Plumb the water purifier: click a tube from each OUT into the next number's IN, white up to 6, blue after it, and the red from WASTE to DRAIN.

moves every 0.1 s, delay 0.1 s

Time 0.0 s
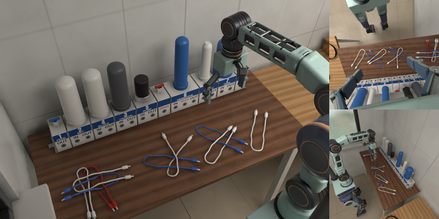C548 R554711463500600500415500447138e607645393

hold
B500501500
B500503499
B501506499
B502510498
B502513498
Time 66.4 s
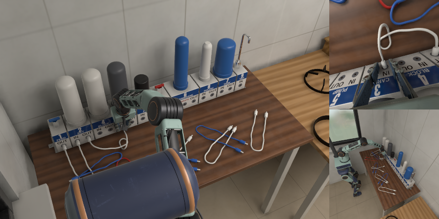C548 R451810509487595528409500459037e502695429

R522471488
R536470487
R549478490500499500500e540475485
R558488493500498500500e545484488
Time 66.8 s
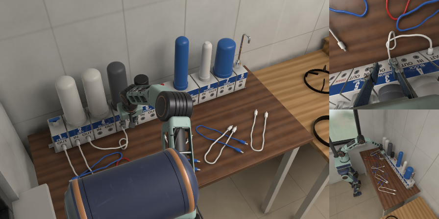C548 R465798504487595529409501458037e514682422

R561497497499498500500e542492491
R561501498499498500500
R554507498
R546513498499499500500
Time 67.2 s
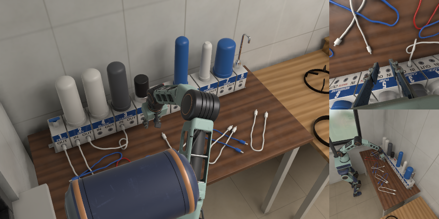C548 R491798502486595528410500456037e531680418

R535518498
R524519498
R512517499
R505512500
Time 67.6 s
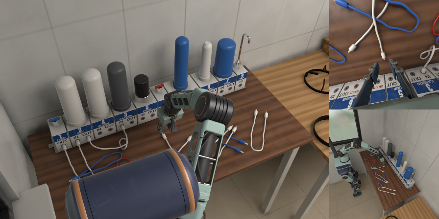C548 R502806501486595528410499455037e538684419

R501506500
hold
hold
hold
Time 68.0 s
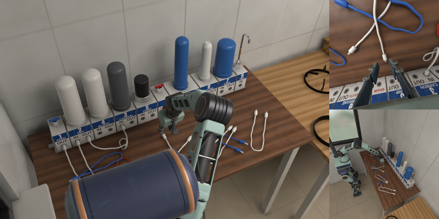C548 R502808501486595528410500456037e537684419

R499507500
R497515499500502500500
R497521499500503500500
R497521499500503500500
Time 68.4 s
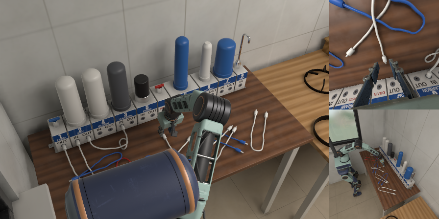C548 R501813501486595528409500458037e535687422

R499518499
R499515500
R500510500
R499507500
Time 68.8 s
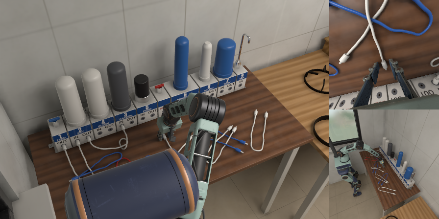C548 R501820501487595528409499459037e533690424

R500504500
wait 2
R500503500
R500502500500500500490
R500502500500500500490
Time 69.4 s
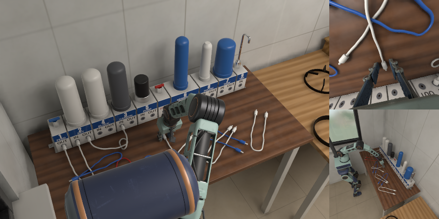C548 R501820501487595528409500459036e533690424

R500502500500500500490
R500501500500500500473
hold
R500501500
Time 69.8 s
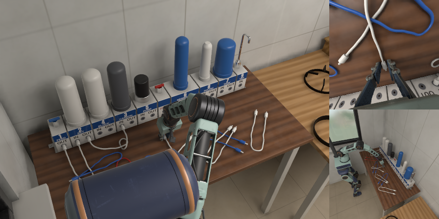C548 R501820501487595528409500459015e533690424

hold
hold
hold
hold
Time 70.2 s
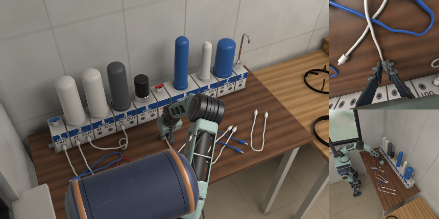C548 R501820501487595528409500459014e533690424

R500489500
R500475500
R500458500
R499447500e508474479
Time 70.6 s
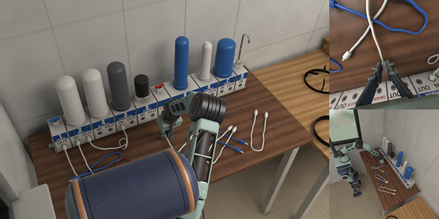C548 R501810501487595529409500459014e534684420

R500440500e508473476
R500437499e506473474
R499434499501500500500e504473473
R498434498502500501500
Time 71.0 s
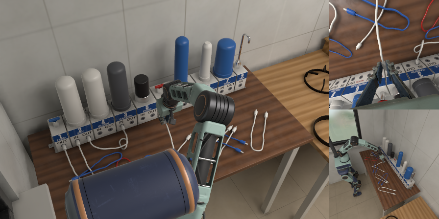C548 R501782500487595529409500459014e536672408

R498434497504500503500
R499436496506500503500
R499436494507499504500
R498436493508499504500
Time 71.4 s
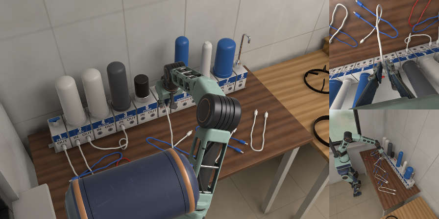C548 R500753498483591538409500459014e536660393

R498437493507500504500e498481465
R497437493505500503500e495485469
R494437493503500502500e491487474
R489444492502500501500e489490481
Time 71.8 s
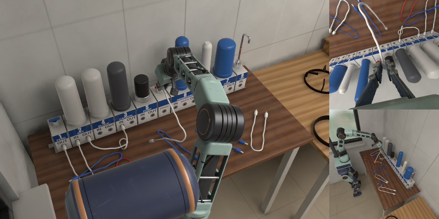C548 R499725495479587546409500459014e533652378

R482486496
R476533501499500500500
R476559506498500499500
R480561506496500498500
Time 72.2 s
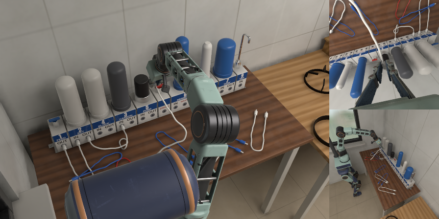C548 R490732495480587545409500459014e531653382

R481563505494500498500
R482564506493500497500
R481564506493500496500
R481562505493500496500e489528542
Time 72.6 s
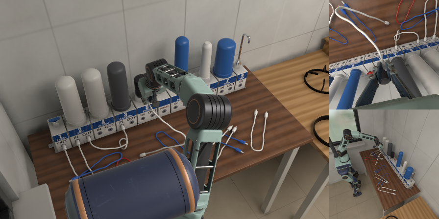C548 R481760497484592535409500459014e528662399

R482563505494500497500e488530539
R483561506496500498500e485529534
R482561505
R483558507
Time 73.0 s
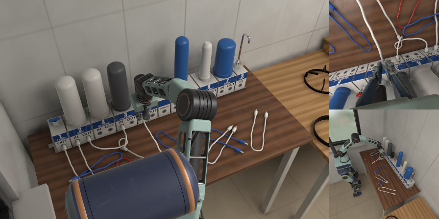C548 R473787500487595528409500459014e522675416

R485554509
R487546511
R489535514
R491524516
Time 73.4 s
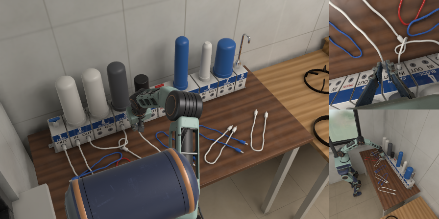C548 R467808505487595529409500459014e514688426

R494514514
R496507511
R498503506
hold
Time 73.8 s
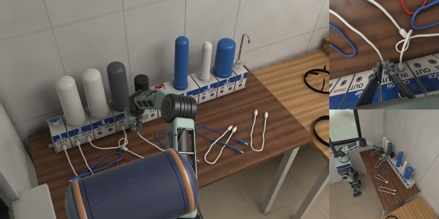C548 R465813509487595529409500459014e512694429

hold
hold
R498500502
R497500504
